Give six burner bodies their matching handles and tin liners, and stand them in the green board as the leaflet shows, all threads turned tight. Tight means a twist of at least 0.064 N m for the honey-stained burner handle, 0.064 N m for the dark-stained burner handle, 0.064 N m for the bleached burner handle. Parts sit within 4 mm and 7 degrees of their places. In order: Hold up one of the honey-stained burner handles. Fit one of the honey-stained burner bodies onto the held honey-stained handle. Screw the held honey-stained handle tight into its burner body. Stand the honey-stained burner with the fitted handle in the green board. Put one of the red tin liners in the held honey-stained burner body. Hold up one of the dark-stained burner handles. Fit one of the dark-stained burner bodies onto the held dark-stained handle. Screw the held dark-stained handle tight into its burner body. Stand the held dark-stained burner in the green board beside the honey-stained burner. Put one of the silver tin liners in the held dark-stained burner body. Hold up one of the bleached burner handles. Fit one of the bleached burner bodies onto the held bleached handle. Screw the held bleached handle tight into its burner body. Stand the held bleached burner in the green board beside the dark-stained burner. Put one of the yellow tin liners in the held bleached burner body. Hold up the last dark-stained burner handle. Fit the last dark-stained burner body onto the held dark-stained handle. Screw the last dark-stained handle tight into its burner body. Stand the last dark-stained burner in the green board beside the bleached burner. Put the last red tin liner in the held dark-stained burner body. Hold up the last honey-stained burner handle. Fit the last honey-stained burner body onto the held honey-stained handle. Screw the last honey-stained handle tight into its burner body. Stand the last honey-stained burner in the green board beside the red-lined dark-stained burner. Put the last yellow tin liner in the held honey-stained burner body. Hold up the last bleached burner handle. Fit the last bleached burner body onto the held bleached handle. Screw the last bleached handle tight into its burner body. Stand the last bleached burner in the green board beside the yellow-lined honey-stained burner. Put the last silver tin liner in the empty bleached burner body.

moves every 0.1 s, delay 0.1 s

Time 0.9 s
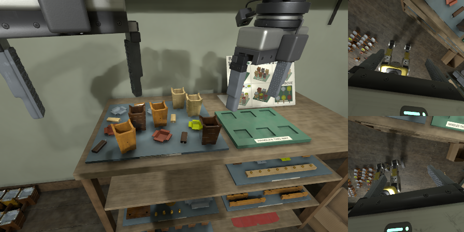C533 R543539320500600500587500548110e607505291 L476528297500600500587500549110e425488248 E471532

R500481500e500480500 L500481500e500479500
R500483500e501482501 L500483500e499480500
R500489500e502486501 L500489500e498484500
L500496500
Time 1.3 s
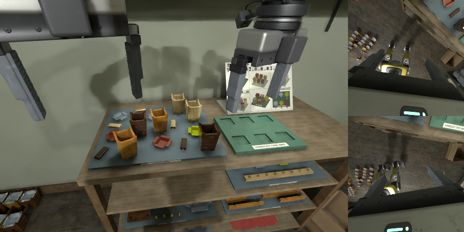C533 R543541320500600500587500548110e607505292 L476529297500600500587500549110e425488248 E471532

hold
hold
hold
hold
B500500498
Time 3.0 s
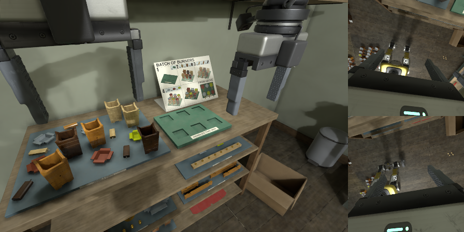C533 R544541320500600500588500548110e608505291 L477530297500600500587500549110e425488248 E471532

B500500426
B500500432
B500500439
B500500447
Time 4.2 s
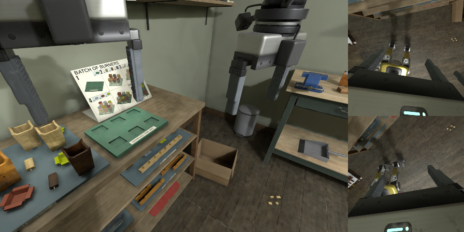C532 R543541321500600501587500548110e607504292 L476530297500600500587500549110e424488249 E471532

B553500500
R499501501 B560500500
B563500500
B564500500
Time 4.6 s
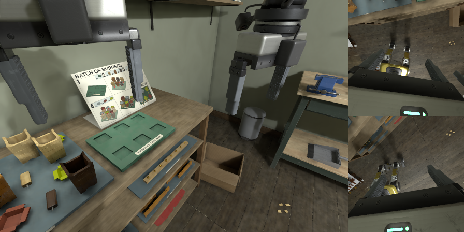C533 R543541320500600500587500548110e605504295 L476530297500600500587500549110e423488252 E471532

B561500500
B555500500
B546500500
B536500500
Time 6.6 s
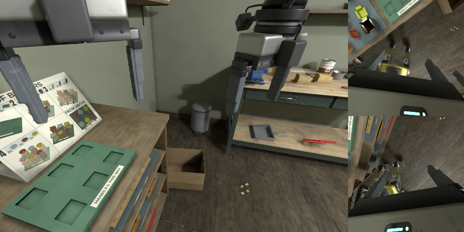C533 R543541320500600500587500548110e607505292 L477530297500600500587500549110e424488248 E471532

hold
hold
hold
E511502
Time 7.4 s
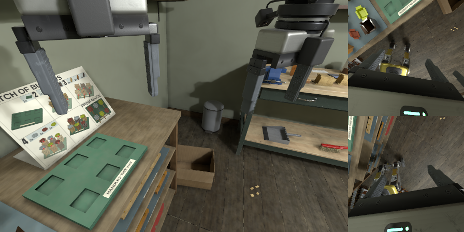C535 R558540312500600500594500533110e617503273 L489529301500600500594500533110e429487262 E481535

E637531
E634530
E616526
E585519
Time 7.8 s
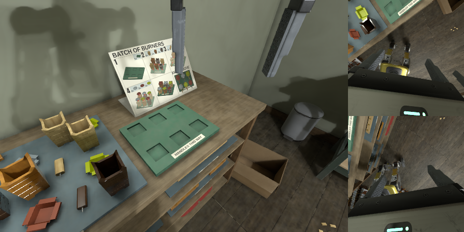C541 R593538276500600500599500484110e625501214 L526526300500600500599500484110e455484294 E509541

E549511
hold
hold
hold
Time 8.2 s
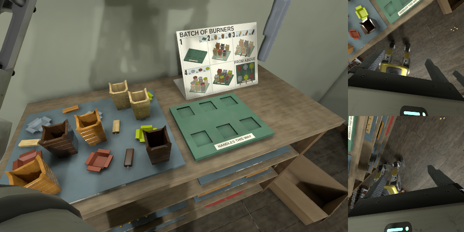C545 R603536249500600500590500456110e616499180 L546525291500600500590500456110e476483305 E526545

hold
hold
hold
L486493506500493500500
L470488513500485500460
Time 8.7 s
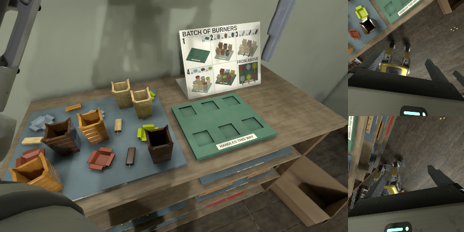C545 R603536248500600500589500455110e616499180 L546524290500600500590500456110e477483306 E526545

L454493519500477500460
L445503523500472500460e443499508
L443512524500468500472e438503506
L443518523500465500500e440508503
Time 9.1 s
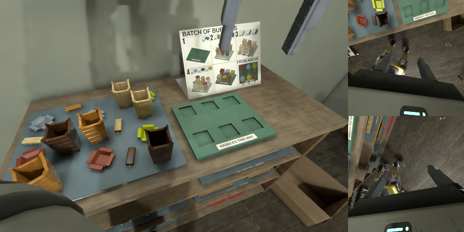C545 R603536248500600500589500455110e616499180 L526523299501600500600499491051e459481309 E526545

L444522523500463501500e442513501
L446524523500463501500e444517498
L446526523499462501500e446520495
L446526522500460500500e448524492
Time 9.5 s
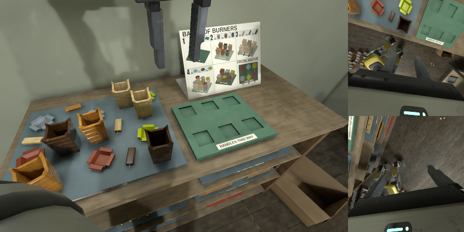C545 R603536248500600500589500455110e616499180 L502533309500600500590500544046e433487309 E526545

L446526522500459500500e450529489
L447527522500458501500e454533488
L447527523500457501500e457537486
L446526523500457501500
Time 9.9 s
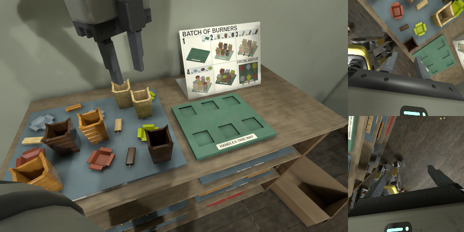C545 R603536248500600500589500455110e616499180 L479545318501600500548500588046e411499305 E526545

L446526523500457501500
L446527523500457501500
L446527523501457501500
L446527523501457501500
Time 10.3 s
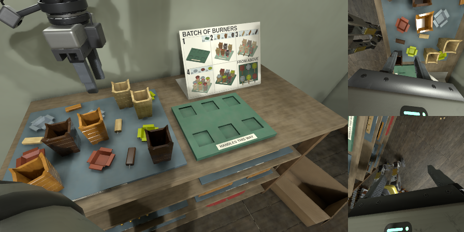C545 R603536248500600500589500455110e616499180 L456556328501600499486501599046e395519298 E526545

L445526524500457501500
L445526524500457501500
L445526524500458501500e491521480
L445526523500459502500
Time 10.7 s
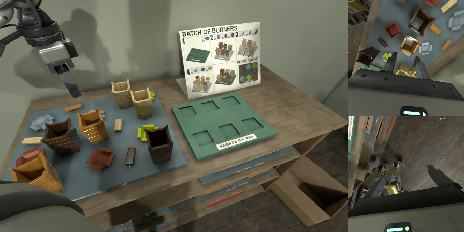C545 R603536248500600500589500455110e616499180 L434568337502600500430501571046e388537288 E526545

L444527523500461502500
L446528524501462501500
L449533523501463501500
L454539520500465501500
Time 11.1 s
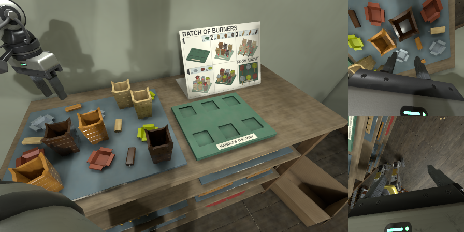C545 R603536248500600500589500455110e616499180 L411580347501600500402501521046e386542281 E526545

L463547516500468501500
L473552513501470501500
L484550508501476501500
L492542504501483501500e501490506
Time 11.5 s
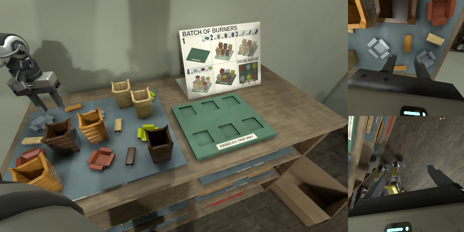C545 R603536248500600500589500455110e616499180 L397601352501600499403501475046e386541281 E526545

L497524502501492501500e501490505
L499508501e501496502
L500499502501500500500
hold
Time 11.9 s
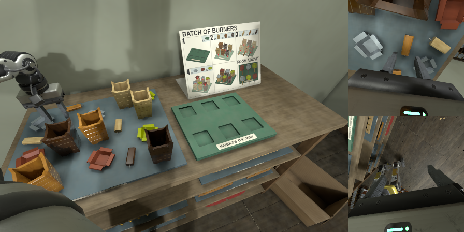C545 R603536248500600500589500455110e616499180 L396610353500600500406500465046e386538283 E526545

hold
R500501501500501501500 L500500500
R499503502502503503500
R497506505504507505500
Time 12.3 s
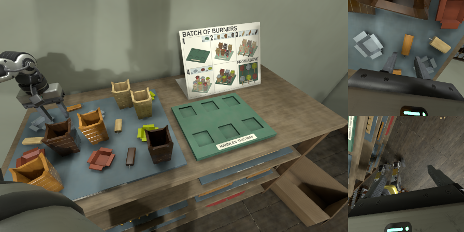C545 R603537249498600501589502454110e617500179 L396610353500600500406500465046e386538283 E526545

R495509508506511508500e502509495
R493512511507514512500e502511494
R491514515508517516500e504516493
R489515519508520519500e506521494
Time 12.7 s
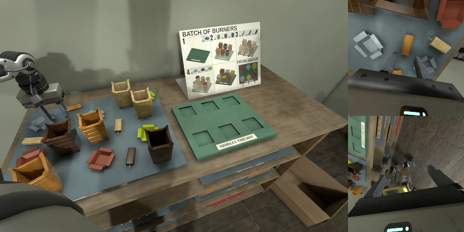C545 R601541253486598511578518441110e617503178 L396610353500600500406500465046e386538283 E526545

R487514522508523522500e507526494
R485513526508526526500e507529494
R482511529507528530500e507532496
R480508532505529534500e507535499
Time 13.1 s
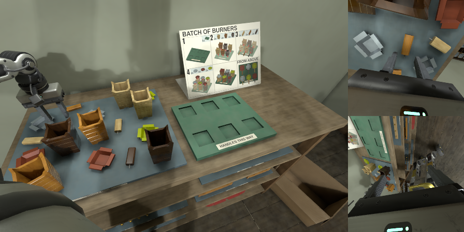C545 R595547263460586532541548422110e620513175 L396609353500600500406500465046e386538283 E526545

R479505535502529538500e507537502
R479502538499529542500e507536505
R479500539496527544500e507538509
R478497540494525546500e506537513
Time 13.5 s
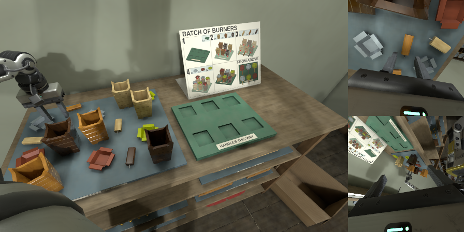C545 R586549278437555555475553419110e623528176 L396609353500600500406500465046e386538283 E526545

R478497540490523548500e504537518
R478497539487520549500e503535521
R477498537485517549500e502530523
R476501534483514548500e501528525
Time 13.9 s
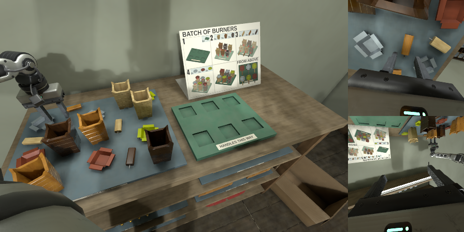C545 R576548294432517571428503430110e625544183 L396610353500600500406500465046e386538283 E526545

R475504532481511546500e500526528
R473507529479509543500e499522530
R472510526479507540500
R472512522479505536500
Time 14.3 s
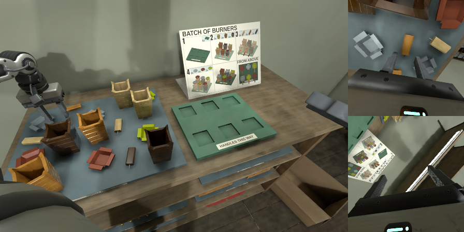C545 R565550308439496580439438451110e625555195 L396609353500600500406500465046e386538283 E526545

R472514518479504532500
R472515515481503528500
R473516511482502524500e496508525
R476516508484502520500e497504522
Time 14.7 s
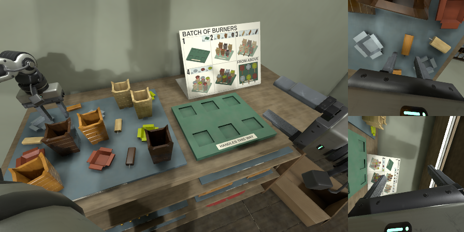C545 R552557316447494585478404480110e623562210 L396609353500600500406500465046e386538283 E526545

R480514505486502516500e497501519
R484512503489502512500e497501515
R488510502491501509500e498500512
R491507501494500506500e499500508
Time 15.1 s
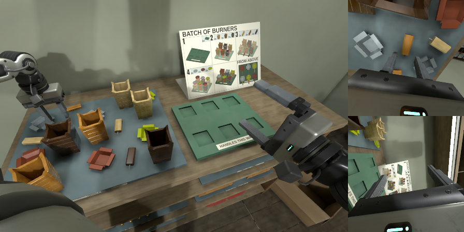C545 R545562317450498586496400496110e622563216 L396609353500600500406500465046e386538283 E526545

R496503501497500503500
R499500500
hold
hold
R500500500500500500460
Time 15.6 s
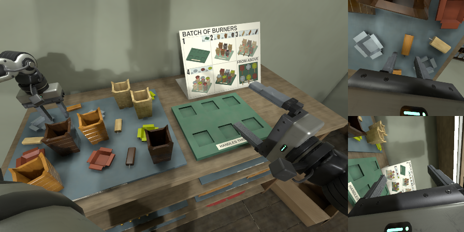C545 R544563318450500587500400500110e621563218 L396609353500600500406500465046e386538283 E526545

R500500500500500500460
R500500500500500500460
R500500500500500500465
hold
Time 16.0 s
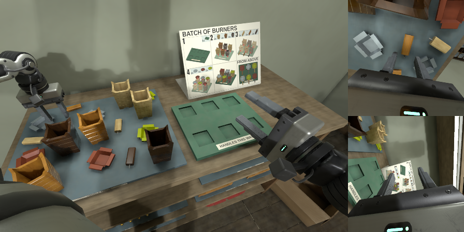C545 R544563318450500587500400500036e621563218 L396609353500600500406500465046e386538283 E526545

hold
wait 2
L501511500500499500500
L502521499
L501523499
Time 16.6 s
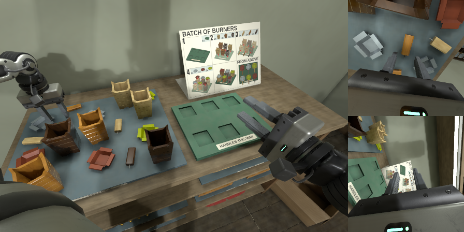C545 R544563318450500587500400500036e621563218 L396611353500600500406500465046e386538284 E526545

L500519500e503494510
L500514500e503494509
L500509500
L500504500500500500500
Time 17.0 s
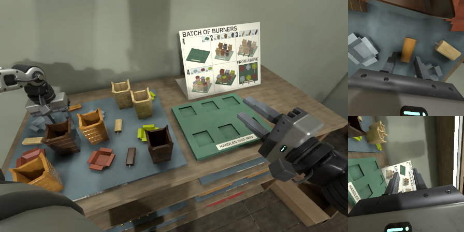C545 R544563318450500587500400500036e621564218 L396620353500600500407500464046e388536287 E526545

hold
hold
L501500500500500500460
L501500500500500500460
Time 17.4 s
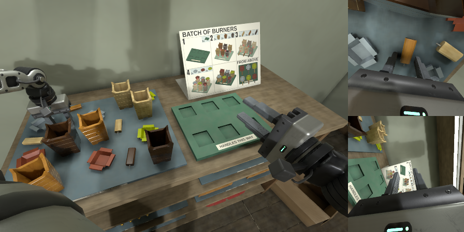C545 R544563318450500587500400500036e621564218 L396621353500600500407500464042e388536288 E526545

L500500500500500500460
L500500500500500500490
L500500500500500500490
L500500500500500500490
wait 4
L500480500
L501460500
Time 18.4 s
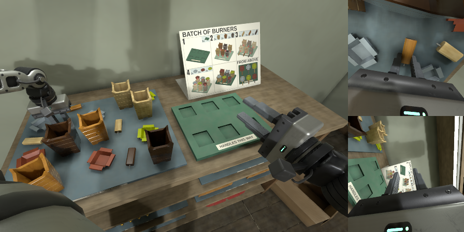C545 R544563318450500587500400500036e621564218 L396621353500600500407500464024e388536288 E526545

L503445500500499500500
L508439499
L521440497499498500500
L535446495499498500500
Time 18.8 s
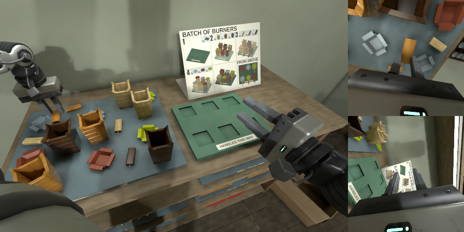C545 R544563318450500587500400500036e621564218 L398600353500600500407500463024e386537282 E526545

L549460493499498500500
L559472492499498500500
L565482492499498500500
L567487492500498500500
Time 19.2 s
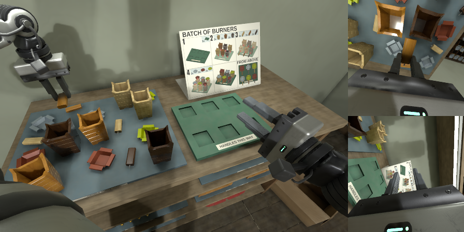C545 R544563318450500587500400500036e621564218 L417582350500600500408500461024e387535285 E526545

L567489491500498500500
L567489491500498499500
L567489491499498499500
L567490492499498499500
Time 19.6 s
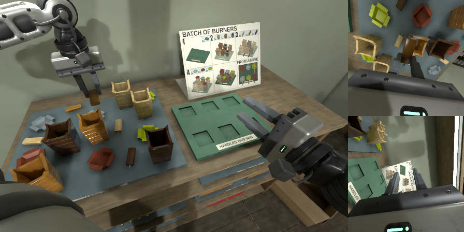C545 R544563318450500587500400500036e621564218 L445577347499600500409500458024e394530297 E526545

L567490492500498500500e537480536
L567489491500498500500
L566488491500497499500
L566489491
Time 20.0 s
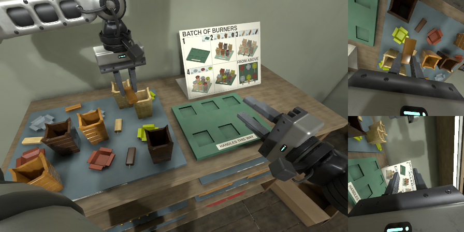C545 R544563318450500587500400500036e621563218 L474572343499600500411499455024e409522313 E526545

L566489492500498499500
L566489492500498500500
L566489492500498500500e560485515
L566490491e561486509
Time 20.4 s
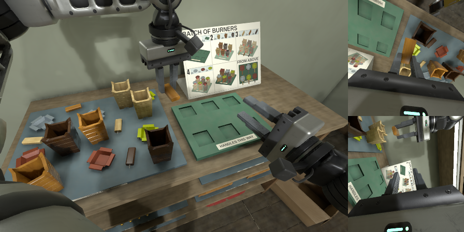C545 R544563318450500587500400500036e621563218 L502567339499600499412499452024e432515324 E526545

L562491490501499499500e558489504
L555493490501499499500
L541499487500499499500
L526505484
